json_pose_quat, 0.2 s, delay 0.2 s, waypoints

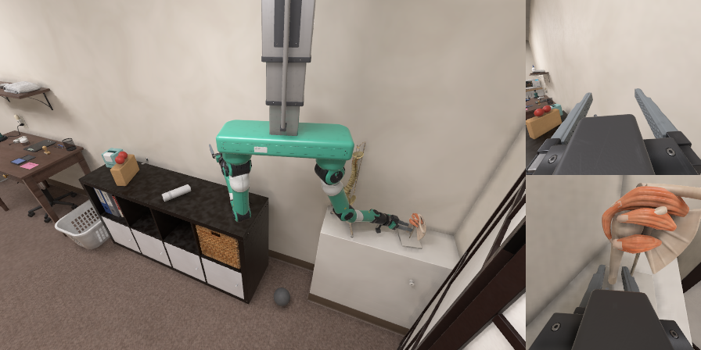R 187 -722 830, 12 -92 -37, -99 -13 0, 31. L 379 419 1191, 85 49 17, 50 -87 0, 80. Base. Camera -905 -45 1904, 81 12 -58, 14 -99 -1
{"right": {"position": [0.187, -0.722, 0.830], "rotation": [0.370, 0.624, -0.544, 0.422], "gripper": 0.031}, "left": {"position": [0.379, 0.419, 1.191], "rotation": [0.199, -0.622, -0.166, -0.739], "gripper": 0.080}, "base": [0.000, 0.000, 0.000]}

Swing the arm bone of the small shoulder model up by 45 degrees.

{"right": {"position": [0.188, -0.727, 0.826], "rotation": [0.369, 0.624, -0.545, 0.420]}, "left": {"rotation": [0.199, -0.622, -0.167, -0.739]}}
